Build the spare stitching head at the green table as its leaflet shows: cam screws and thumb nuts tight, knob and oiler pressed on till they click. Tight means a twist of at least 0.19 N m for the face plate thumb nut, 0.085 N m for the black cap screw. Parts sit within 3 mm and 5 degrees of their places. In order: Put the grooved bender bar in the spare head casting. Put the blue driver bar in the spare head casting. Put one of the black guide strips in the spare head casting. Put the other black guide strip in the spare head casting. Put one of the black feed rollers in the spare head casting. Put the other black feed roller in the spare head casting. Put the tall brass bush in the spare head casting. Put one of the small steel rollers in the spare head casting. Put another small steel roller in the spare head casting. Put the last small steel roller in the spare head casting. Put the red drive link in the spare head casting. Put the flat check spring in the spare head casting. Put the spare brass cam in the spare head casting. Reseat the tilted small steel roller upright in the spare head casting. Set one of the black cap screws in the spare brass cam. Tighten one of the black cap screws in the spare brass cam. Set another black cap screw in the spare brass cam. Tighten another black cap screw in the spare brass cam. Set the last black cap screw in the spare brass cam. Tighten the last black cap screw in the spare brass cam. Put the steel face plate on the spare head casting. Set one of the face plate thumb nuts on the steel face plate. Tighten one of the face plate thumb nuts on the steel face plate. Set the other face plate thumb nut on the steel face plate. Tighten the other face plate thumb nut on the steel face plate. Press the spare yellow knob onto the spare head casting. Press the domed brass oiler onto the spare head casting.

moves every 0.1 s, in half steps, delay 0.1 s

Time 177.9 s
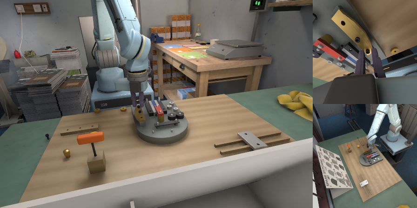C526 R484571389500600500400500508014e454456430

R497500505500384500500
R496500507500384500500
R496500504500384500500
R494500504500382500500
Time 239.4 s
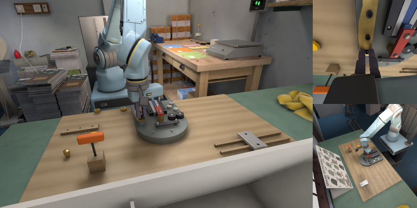C526 R485572372500600501589500546008e481466431

hold
hold
R501500498500486500500
R499500497500458500500
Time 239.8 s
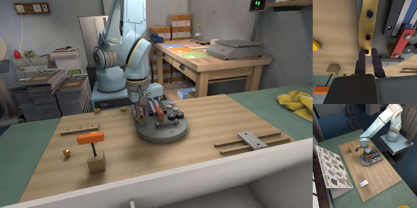C526 R485572372500600501588500547014e481466431

R498500495501430498500
R501500494501406498500
R504500496500392500500
R507500499500386500500
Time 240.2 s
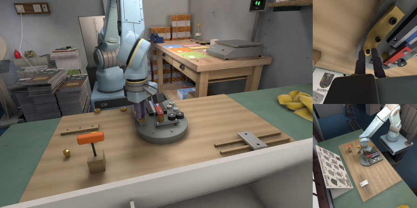C526 R485572371500600501548499588014e475465429

R507500499501386498500
R506500501501386498500
R505500503500386500500
R507500504500386500500
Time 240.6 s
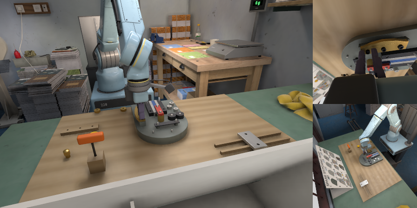C526 R487572371500600501464499593014e468464425

R505502503500386500500e460498482
R504502504500388500500
R501500507500386500500
R503500508501386498500
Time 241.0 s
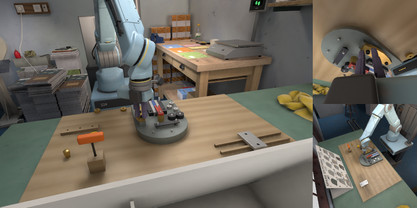C526 R488572372499600500406499533014e460463422

R499500506501388498500
R497500505500388500500
R496500507498388499500
R496500507498386499500
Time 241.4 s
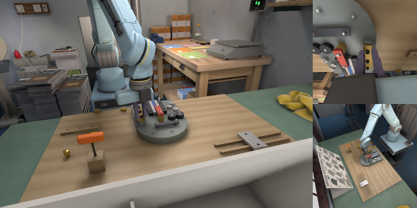C526 R487572373500600500413500450014e453464419

R496500504500388500500
R495500502500386500500
R493500501500388500500
R493500501500388500500
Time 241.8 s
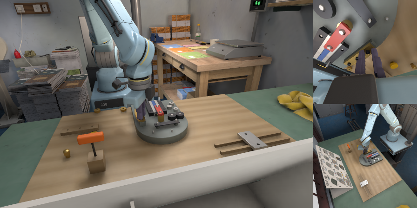C526 R486572374500600500482500402014e445465416

R494500499500388500500
R493500496500390500500
R495500497501390498500e459518479
R496500496501392498500
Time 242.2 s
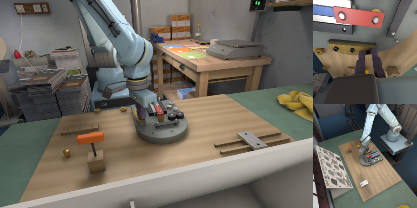C526 R485572374499600500561501421014e438467413

R496500494500396500500
R501500494500412500500
R502500496500436500500
R501500498500466500500
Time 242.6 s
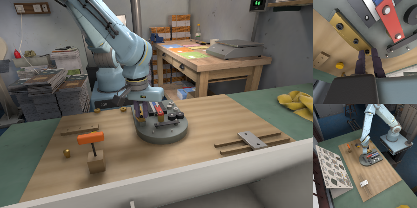C526 R485572372500600500598500480014e431471409

hold
hold
R500500500500500500485
hold
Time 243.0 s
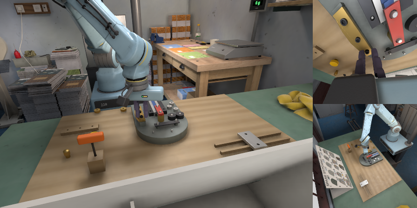C526 R485572372500600500599500490014e430472408

hold
hold
R499500502500502500500
R499500502500522500500
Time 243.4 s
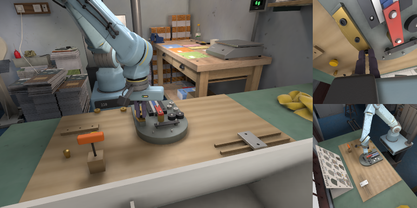C526 R485572372500600500599500490008e430472408

R501500503500550500500
R501500503502576501500
R501500503502596501500
R503500504500604500500e524486514
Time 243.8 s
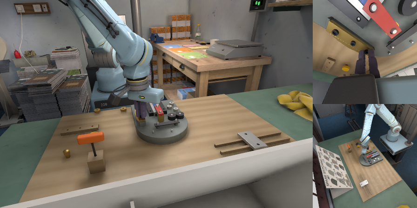C526 R485572373500600501586501449007e433470409

R504500502499608502500
R504500502499608502500
R504500502500610500500
R504500500500614500500
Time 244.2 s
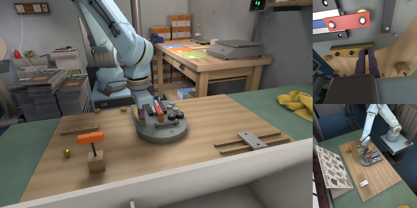C526 R486572373500600500522500402007e439467413

R503500499500614500500
R504500497501612503500
R504502497501612503500
R502502496500612500500
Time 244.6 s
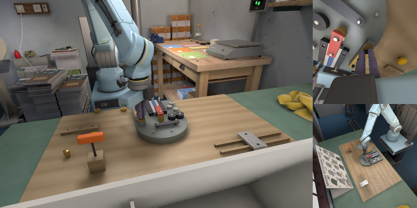C526 R487572373500600501440500420007e447465417

R502502496500612500500
R500502496502612501500e530498513
R500500496502614501500
R498500495502612501500
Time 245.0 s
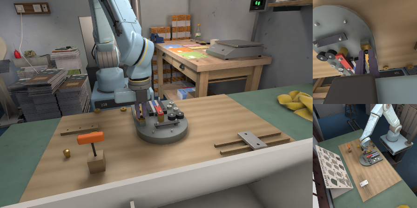C526 R487572372500600500400500493007e454463420

R497500496499614502500
R497500496499614502500
R497500496502614501500
R495500497503604499500
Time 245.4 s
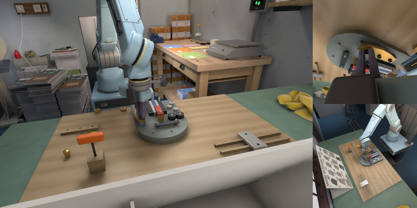C526 R487572372500600500429500570008e462463424

R496500500500584500500
R497500501500556500500e513500506
R500500500500526500500
hold
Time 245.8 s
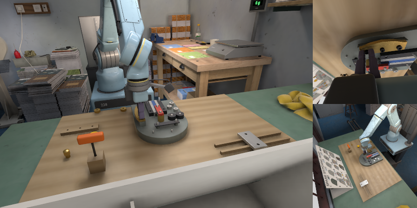C526 R486572371500600501476500597008e467463426

hold
R500500500499522502500
R497502501499548502500
R497502501499558502500
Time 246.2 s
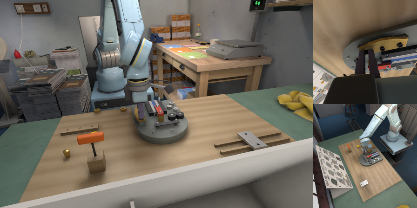C526 R486572371500600500489500599008e468463426

R497502501500552500500
R500502500500534500500
hold
R500500500
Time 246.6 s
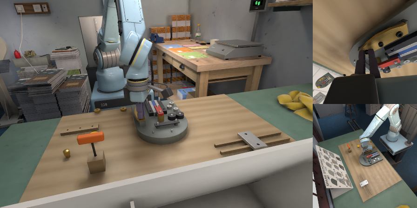C526 R486572371499600500520500598008e472464428

hold
R500500500500504500500
R500500500500524500500
R499500502501546498500
R499500502501556498500
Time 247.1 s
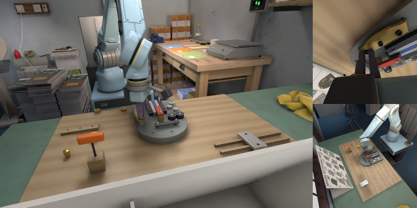C526 R486572371499600500528500596008e473464428

R497500501500554500500
R500500500500534500500
R500500500
hold
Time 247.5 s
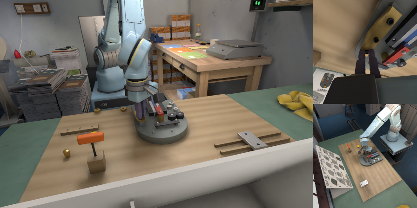C526 R485572371500600501559499581008e476465429

hold
R500500500500498500510
R500500500500500500506
hold
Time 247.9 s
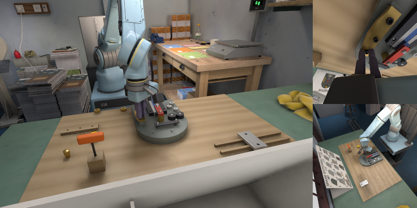C526 R485572371500600501559499580012e476465429

hold
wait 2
R500490500500498500532
R508480497500492500500
R533474492501472503500
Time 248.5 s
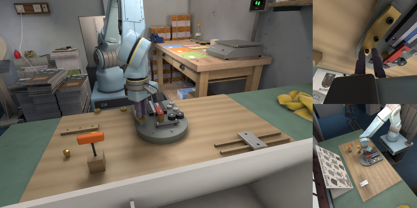C526 R485570371500600501559500581018e476465430

R561474486501450503500e508504497
R589484479502428505500e519518485
R605496474501412507500
R617508471501406507500
